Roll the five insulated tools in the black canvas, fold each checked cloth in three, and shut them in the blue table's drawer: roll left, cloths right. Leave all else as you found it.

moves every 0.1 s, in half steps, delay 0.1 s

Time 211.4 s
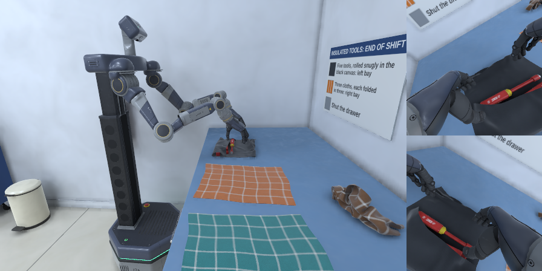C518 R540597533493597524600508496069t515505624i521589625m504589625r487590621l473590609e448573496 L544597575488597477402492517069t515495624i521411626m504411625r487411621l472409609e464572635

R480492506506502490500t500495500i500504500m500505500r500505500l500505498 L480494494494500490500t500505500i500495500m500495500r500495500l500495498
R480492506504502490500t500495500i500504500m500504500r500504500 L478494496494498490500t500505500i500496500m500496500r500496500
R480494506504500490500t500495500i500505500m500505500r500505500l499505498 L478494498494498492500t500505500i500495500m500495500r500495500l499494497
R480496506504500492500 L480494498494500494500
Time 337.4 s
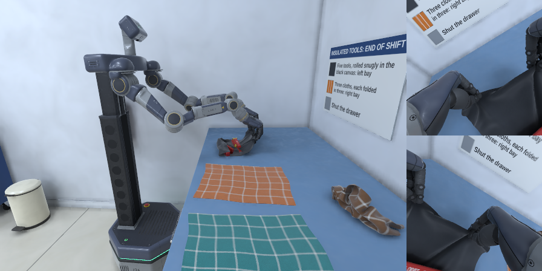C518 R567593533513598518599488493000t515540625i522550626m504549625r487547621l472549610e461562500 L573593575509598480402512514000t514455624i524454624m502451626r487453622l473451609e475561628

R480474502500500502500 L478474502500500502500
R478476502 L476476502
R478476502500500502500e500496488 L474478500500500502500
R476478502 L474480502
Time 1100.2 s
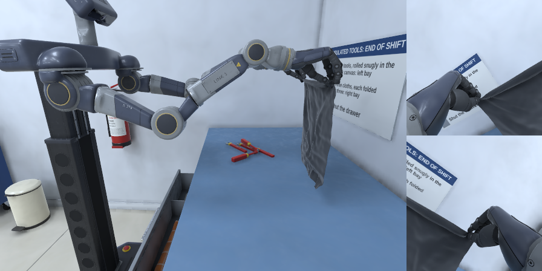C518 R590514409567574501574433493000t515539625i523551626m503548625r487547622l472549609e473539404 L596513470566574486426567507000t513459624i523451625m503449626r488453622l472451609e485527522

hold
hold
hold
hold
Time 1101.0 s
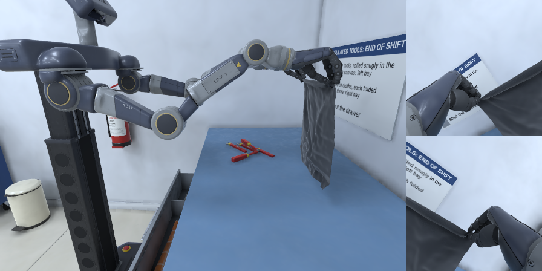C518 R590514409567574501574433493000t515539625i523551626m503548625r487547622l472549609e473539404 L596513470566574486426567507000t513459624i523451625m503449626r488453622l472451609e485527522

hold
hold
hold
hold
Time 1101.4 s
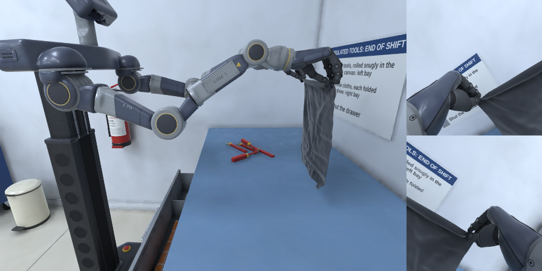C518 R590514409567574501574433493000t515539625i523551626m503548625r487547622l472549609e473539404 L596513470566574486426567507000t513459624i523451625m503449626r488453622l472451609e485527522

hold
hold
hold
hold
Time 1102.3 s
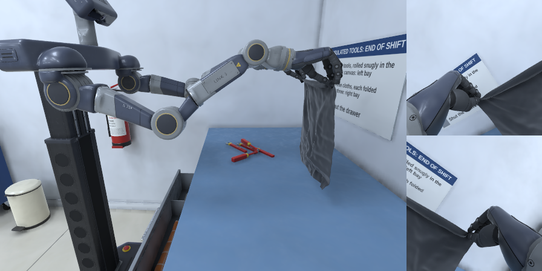C518 R590514409567574501574433493000t515539625i523551626m503548625r487547622l472549609e472539404 L596514470565575486426566507000t513459624i523451625m503449626r488453622l472451609e485527522

R494534501501500508500 L494536501501500508500
R492546501501500510500 L492546501501500510500
R488554501501500512500 L488552501501500512500
R476556502501500512500 L476554504501500514500
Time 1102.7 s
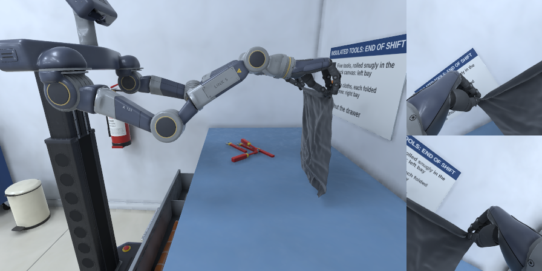C518 R590522409562578501578438492000t515539625i523551626m503548625r487547622l472549609e472541404 L596522470561578487422562508000t513459624i523451625m503449626r488453622l472451609e485530522

R462552504501500514500 L462554504501500514500e490528519
R448552505501500514500 L446554505501500514500e486534525
R438552506501500514500 L438554508501500514500e482540526
R436556506501500514500 L438554506501500514500
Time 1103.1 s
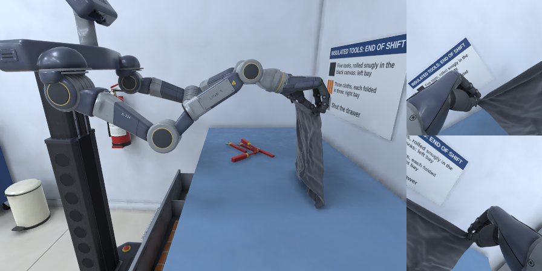C518 R582535410554584502584446492000t515539625i523551626m503548625r487547622l472549609e468550404 L588535471553584488416554508000t513459624i523451625m503449626r488453622l472451609e482537526

R440556506501500514500 L440556504503500514500
R442558505501500516500 L442558505501500516500
R442560503501500516500 L442560505501500516500
R442562503501500514500 L440560506501500514500
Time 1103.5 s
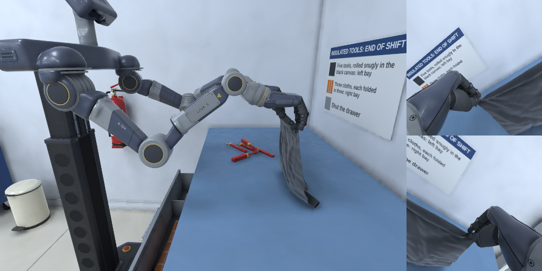C518 R569548411545589503589455491000t515539625i523551626m503548625r487547622l472549609e460561404 L575548473544589489411545509000t513459624i523451625m503449626r488453622l472451609e477547531

R442562505501500514500 L440560506501500514500e474536519
R440560506501500514500 L440560506501502514500
R440560506501500514500 L440560506501502514500
R440560506499500514500 L440562506501500516500
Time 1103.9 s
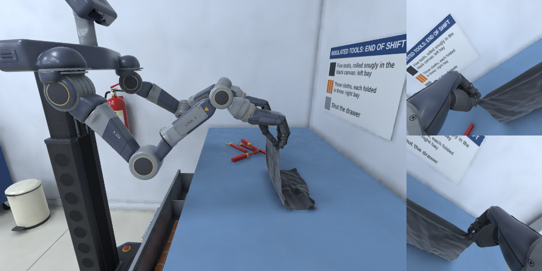C518 R556562412536593504593465490000t515539625i523551626m503549625r487547622l472549609e451571404 L562562474534593489407535509000t513459624i523451625m503449626r488453622l472451609e470556535

R438560506500500516500 L438560506503500516500
R438560506501500516500 L438560506503500514500
R438560506503500514500 L438560506501500514500e463532510
R436560506501500514500 L436560506501500514500e461530510
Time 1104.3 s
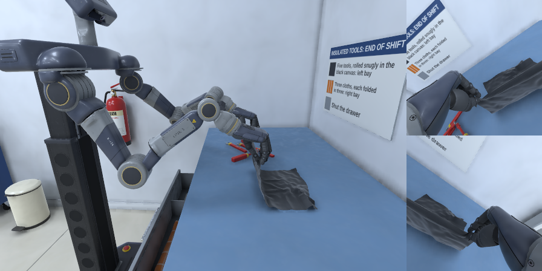C518 R542576414525597504596475490000t515539625i523551626m503549625r487547622l472549609e441578405 L548575475524597491404525510000t513459624i523451625m503449626r488453622l472451609e462565537

R436558506501500514500 L436558506501500514500
R440556506501500514500 L438556506501500514500
R442554505501500514500 L442552505501500514500
R442550505501500514500 L444550505501500514500
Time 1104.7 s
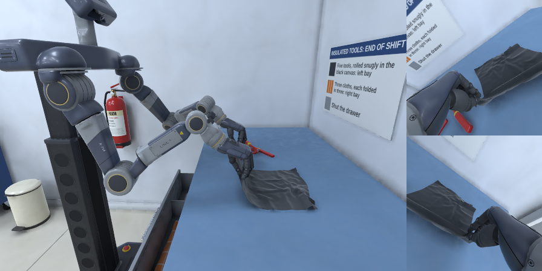C518 R528589415516599506598485490000t515539625i523551626m503549625r487547622l472549609e429584406 L534589477514599491402515510000t513459624i523451625m503449626r488453622l472451609e452573538

R444546505501500512500 L444548505503500512500
R446544505501500510500 L444544503503500510500e458522500
R446542505501500510500 L446542505501500510500
R448540505501500512500 L448540505501500512500
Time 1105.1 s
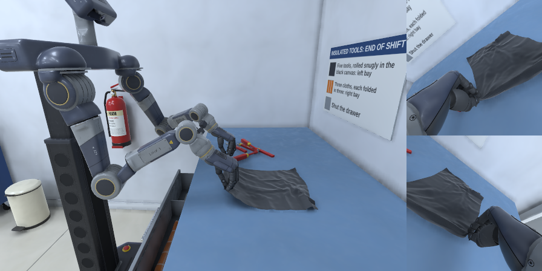C518 R516600416507600506599494490000t515540625i523551626m503549625r487547622l472549609e418588407 L522600478506600493401506510000t513459624i523451625m503449626r488453622l472451609e442579538

R452536504501498512500 L450536505501500512500
R456530504501498510500 L456530504501500510500
R458526502501500508500 L460524504501500508500
R462520504501500506500 L462520504501500506500
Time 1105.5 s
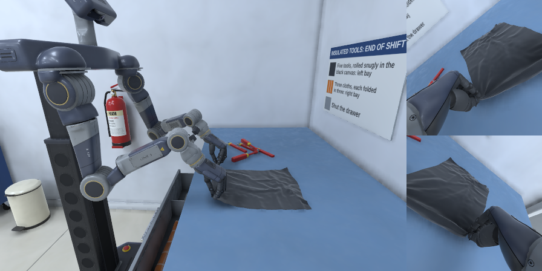C518 R505608418499600507600502490000t515540625i523551626m503549625r487547622l472549609e409589408 L511608479498600493400498510000t513459624i523450625m503449626r488453622l472451609e432584535

R466516503500500504500 L466518503503500506500
R472512503500500504500 L472514503
R478510502500500504500 L478510502500500504500
R484506501 L484504501e488504497
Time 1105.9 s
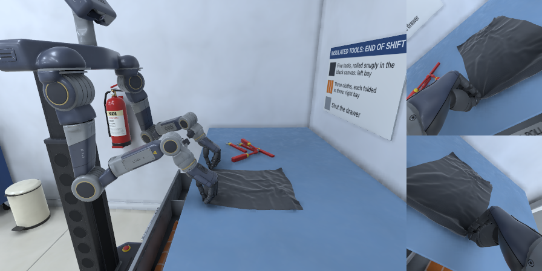C518 R498612418495600508599506490000t515540625i523551626m503549625r487547622l472549609e403590408 L504612480494600494401494510000t513459624i523450625m503449626r488453622l472451609e423587532

R490502501 L490502501e494502501
L494500503
hold
L498498500
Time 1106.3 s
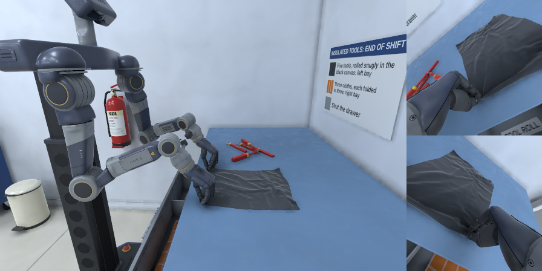C518 R496613418494600508599507490000t515540625i523551626m503549625r487547622l472549609e401590409 L502613480492600494401493510000t513459624i523450625m503449626r488453622l472451609e421587531

hold
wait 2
L498500500
R496500500m501495497 L496500500t504479492
R494500501t501516494i497491496m501498498r500502500l500502500 L494500501t504485494i498508496m501504497r500498500l500497501
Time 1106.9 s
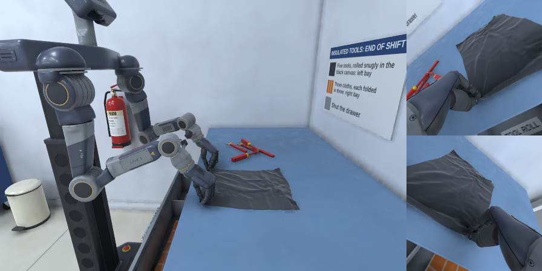C518 R496613418494600508599507490000t515540625i523551626m503549625r487547622l472549609e401590409 L502613480492600494401493510000t513459624i523450625m503449626r488453622l472451609e421587531

R494500501t500507497i498498498m501502499r500505500l500505500 L494500501t503494498i498501499m501500499r500495500l500495501
R494500501t500495499i499508499m501510500r500509500l500511500 L492500501t502507500i498495499m501492499r500489500l499488501
R492500501t501498500i500503499m501505500l500506500 L492500501t503502500i499495500m500497500r500494500l500495500
R492498501t501490500i500510499m501511500r500510500l500510500 L492500501t503510500i499486499m500490500r500493499l500490499
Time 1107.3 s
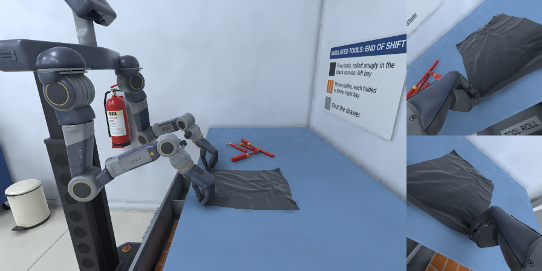C518 R495613418494600508599507490000t515540624i521554625m504553625r487552622l472555609e400590409 L501613480492600494401493510000t512460624i521449626m504446625r488447622l472445610e419588530

R492498501t500494500i500505500m500505500r500506500l500505500 L492498501t501504500i500492500m500497500r500496500l501496499
R490498501t500492500i500508500m500507500r500508500l500508500 L490498501t500508500i500491500m500492500r500491500l500493500
R490498501i500504501 L490498501t500504500i500497500m500496500r500494500l500495500
R492498501t500494500i500506500m500506500r500507500l500506500 L492498501t500507500i500494500m500493500r500493500l500492500
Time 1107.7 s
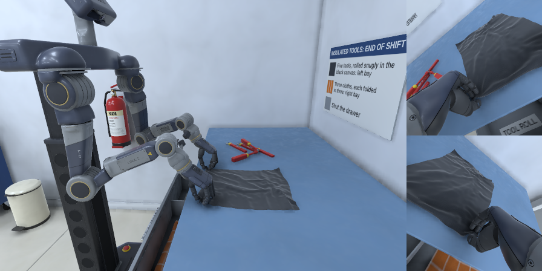C518 R493613419494600508599507490016t515531624i521562625m504563625r487562622l472564609e398590409 L499613480492600494401493510015t515468624i521438625m504438625r488439621l473437609e417588528

R494498501i500504500l500504500 L492498501t500504500i500497500m500497500l500496500
R494498501t500495500i500505500m500505500r500505500l500505500 L494498501t500506500i500495500m500495500r500495500l500495500
R496494500t500496500i500504500m500504500r500504500l500504500 L496494500i500496500r500496500
R500480500l500503500 L498480500t500504500i500496500m500496500r500496500l500496500
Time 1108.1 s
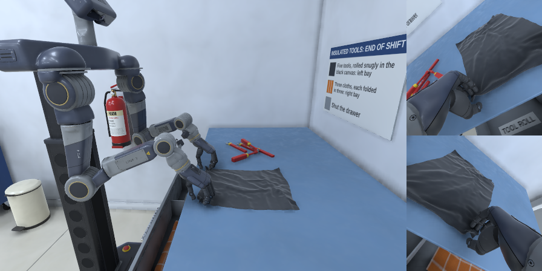C518 R492613419494600508599507490029t515525624i521569625m504569625r487570622l473571609e397590409 L498612480492600494401493510028t515474624i521432625m504432625r487431621l473430609e415589526

R502466500t500497500i500502500m500502500l500502500 L502466502l500497500
R506460497 L506460503500498498500
R513458493500500498500 L511456511500492496500i500499500
R529456483499500494500 L521452530500488496500
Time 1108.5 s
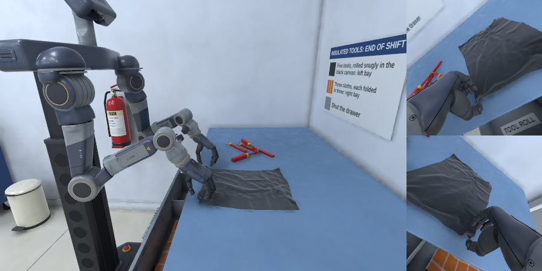C518 R493607419494600508599507490036t515521624i521572625m504572625r487572622l473574609e401590409 L499606481493600494401494509035t515478624i521428625m504428625r487427621l473425609e421587530

R542458472499500494500 L533452549500486496500e539482534
R549462463499500494500 L542456564499484494500e533482535
R553466461499500494500 L547464574499484494500e525484530
R551474461 L543476574502482496500e519486526
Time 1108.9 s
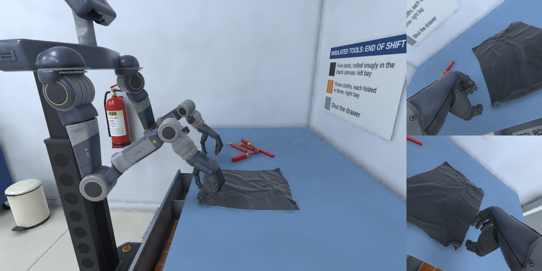C518 R501598413498600507600503490036t515521624i521572625m504572625r487572622l473575609e412589407 L506596490498600493400498498036t515478624i521428625m504428625r487427621l473425609e428584537

R545480462500500496500 L541486572502480496500e516488523
R540484460 L539492571502478498500
R538486460 L539494573502476500500
R536488458 L539494577502474500500
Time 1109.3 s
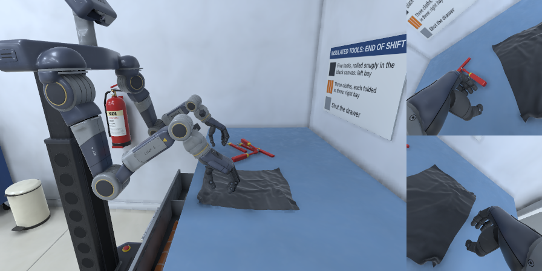C518 R512593404500600507600500490036t515521624i521572625m504572625r487572622l473575609e423587405 L516593507501600493401500484036t515478624i521428625m504428625r487427621l473425609e432581542

R536490460 L540496579502474500500
R531492463 L535498573502478500500
R523494468 L528498562502482500500e514484519
R516498476 L518496546502486498500e510486517
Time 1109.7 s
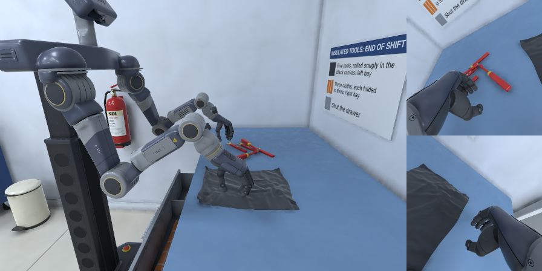C518 R521591396500600507600500490036t515521624i521572625m504572625r487572622l473575609e431583402 L525592523501600495406499466036t515478624i521428625m504428625r487427621l473425609e436578545

R510498483 L511498531500492498500
R503498492 L505500516500496500500
hold
L498498498
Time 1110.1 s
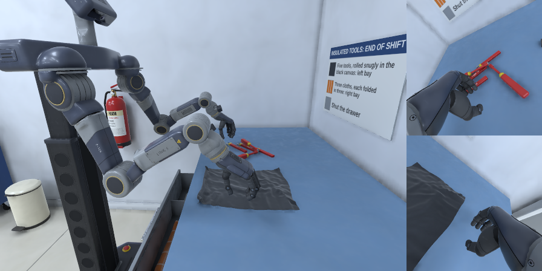C518 R523591392501600507600500490036t515521624i521572625m504572625r487572622l473575609e433582401 L529592531502600495409500459036t515478624i521428625m504428625r487427621l473425609e437576548

hold
hold
hold
B502504500
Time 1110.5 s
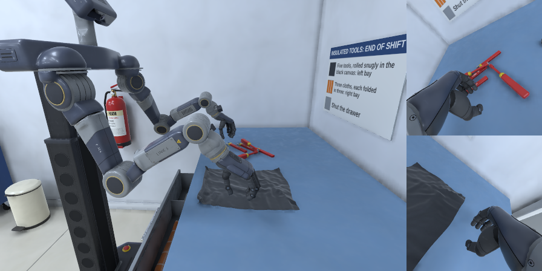C518 R523591392501600507600500490036t515521624i521572625m504572625r487572622l473575609e433582401 L529592531502600495409500459036t515478624i521428625m504428625r487427621l473425609e438576548

B508514499
B516527499
B520534499
B519532499
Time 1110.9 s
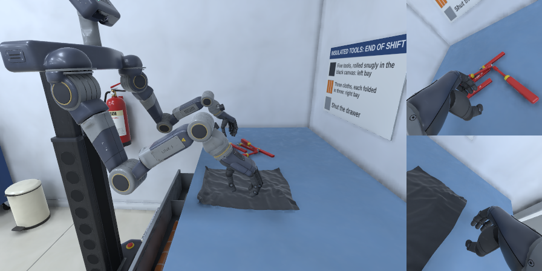C518 R528591398501600508599500490036t515521624i521572625m504572625r487572622l473575609e437582406 L534591537502600496409500459036t515478624i521428625m504428625r487427621l473425609e442576553

B512522499
hold
hold
hold
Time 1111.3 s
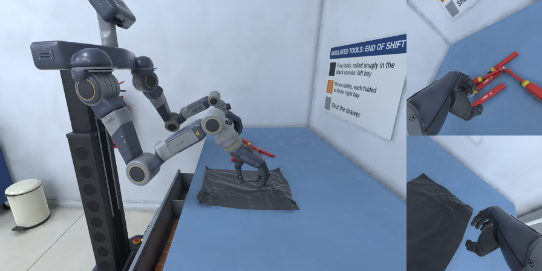C518 R534591407500600506599500490036t515521624i521572625m504572625r487572622l473575609e443582416 L540593546502600495409499459036t515478624i521428625m504428625r487427621l473425609e448576563

R500500498
hold
hold
hold
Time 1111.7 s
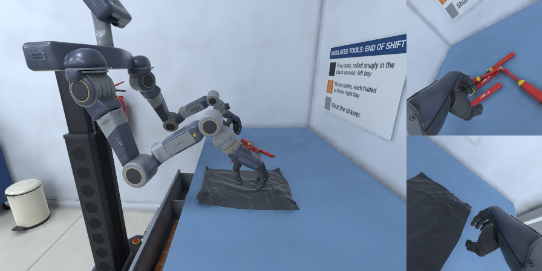C518 R533591406501600507599500490036t515521624i521572625m504572625r487572622l473575609e443582415 L539592545502600495409500459036t515478624i521428625m504428625r487427621l473425609e448576562

hold
hold
hold
R500502500 L500502500
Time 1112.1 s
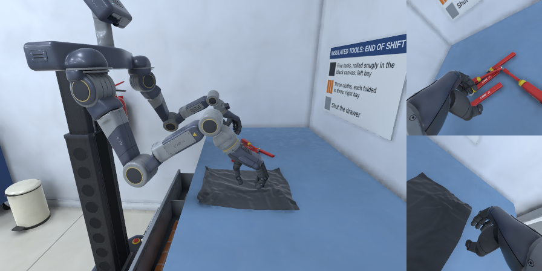C518 R533591406501600507599500490036t515521624i521572625m504572625r487572622l473575609e443582415 L539592545502600495409500459036t515478624i521428625m504428625r487427621l473425609e448576562

R500514502e502514500 L500514500e502514500
R498530500e502532500 L498530500e502532500
R496540498e502542500 L496540500e502542500
R498540498e502542500 L498540498e502542502
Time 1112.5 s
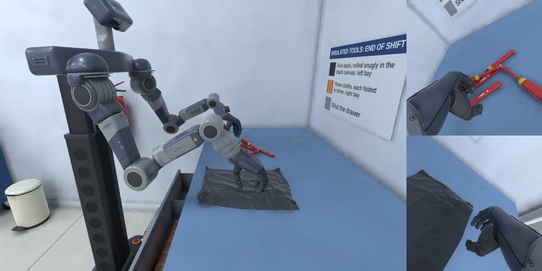C518 R533596406501600507599500490036t515521624i521572625m504572625r487572622l473575609e443586415 L539597545502600495409500459036t515478624i521428625m504428625r487427621l473425609e448580562

R498534500e504538500 L498534498e504536502
R498520500e504522500 L498520500e504522502
hold
hold
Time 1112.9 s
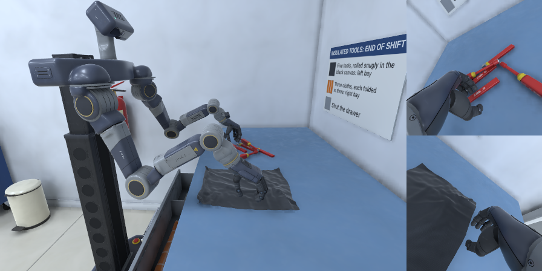C518 R533602406501600507599500490036t515521624i521572625m504572625r487572622l473575609e443593415 L539603545502600495409500459036t515478624i521428625m504428625r487427621l473425609e448588562

hold
hold
hold
L500502504
L501504510500498500500i500499500l500501500
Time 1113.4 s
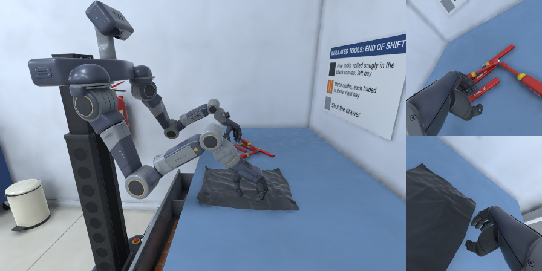C518 R533602406501600507599500490036t515521624i521572625m504572625r487572622l473575609e443593415 L539603545502600495409500459036t515478624i521428625m504428625r487427621l473425609e448588562

L504506518500496500500i500501500
L506510523500494500500i500499500r500501500
L507514525500494498500t500495500i500502500m500501500
L507516525500494498500t500499500
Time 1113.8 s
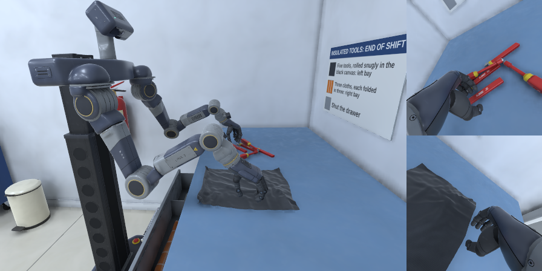C518 R533602406501600507599500490036t515521624i521572625m504572625r487572622l473575609e443593415 L540605548502600495410499457036t515478624i521428625m504428625r487428621l473426609e448588562

L504516520500494500500t500496500i500502500m500502500
L501518514t500502500m500501500
L499520508
L499520506m500499500
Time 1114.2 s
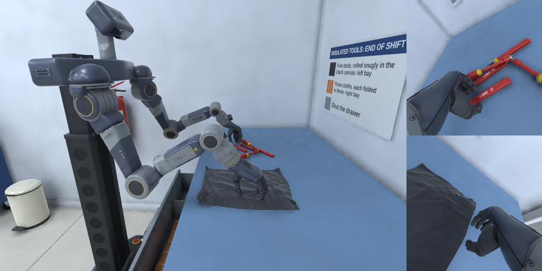C518 R533602406501600507599500490036t515521624i521572625m504572625r487572622l473575609e443593415 L542609553502600495411500453031t515475624i521429625m504430625r487428621l473426609e447588562

L500516504
L498514502
L498510500
L498506500
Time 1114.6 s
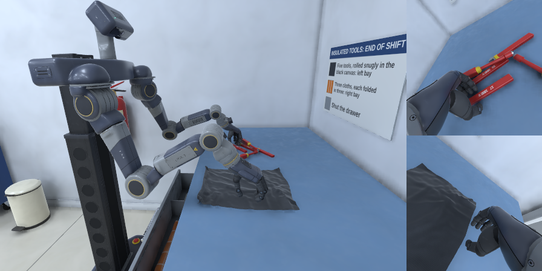C518 R533602406501600507599500490036t515521624i521572625m504572625r487572622l473575609e443593415 L542613554502600495411500453034t515478624i521430625m504429625r487428621l473426609e445589561

L498504500
hold
hold
Lt500496500i500504500m500504500r500505500l500505500
hold
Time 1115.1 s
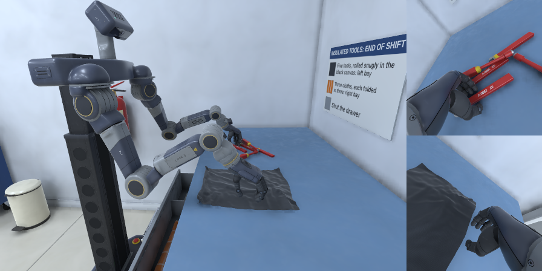C518 R533602406501600507599500490036t515521624i521572625m504572625r487572622l473575609e443593415 L542614554503600495411500454033t515478624i521430625m504430625r487429621l473426609e445590561

Lt500496500i500504500m500504500r500505500l500505500
Lt500496500i500504500m500504500r500505500l500505500
Li500504500m500504500r500505500l500505500
Lt500497500i500504500m500504500r500505500l500505500
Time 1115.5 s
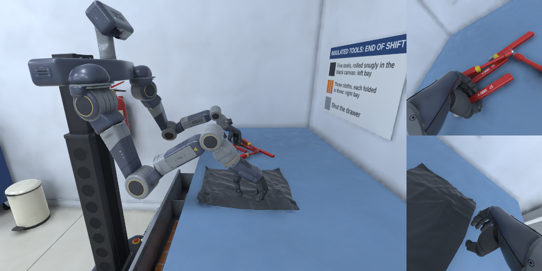C518 R533602406501600507599500490036t515521624i521572625m504572625r487572622l473575609e443593415 L542614554503600495411500454022t515472624i521435625m504435625r487436622l473434609e445590561

Lt500496500i500504500m500504500r500505500l500505500
Lt500496500i500504500m500504500r500505500l500505500
Lt500501500i500505500m500504501r500501500l500505500
Lt500498500i500501500m500499501r500501500l500503500
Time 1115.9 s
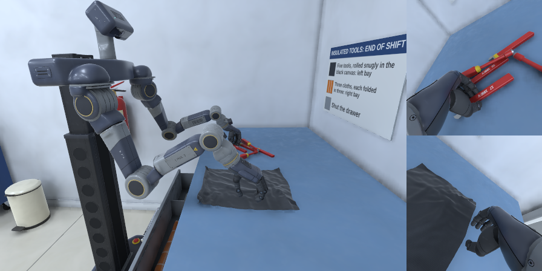C518 R533602406501600507599500490036t515521624i521572625m504572625r487572622l473575609e443593415 L542614554502600495411500454016t515471625i521439626m504440625r487441622l473440609e445590561

Lt500491498i500503499m500500499r500502499
Lt501483495i500505498m500501499
Lt501481494i500508497m500503499r500503499
Lm500503499
Li499510497m500504499r501503499l500501500
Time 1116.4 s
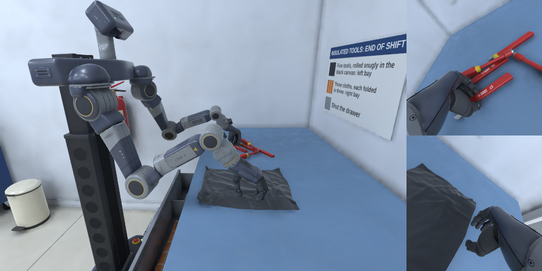C518 R533602406501600507599500490036t515521624i521572625m504572625r487572622l473575609e443593415 L542614554502600495411500454014t516469624i521440625m504440625r487441622l473442609e445590561

hold
hold
L498496500
L498490500
L498482498
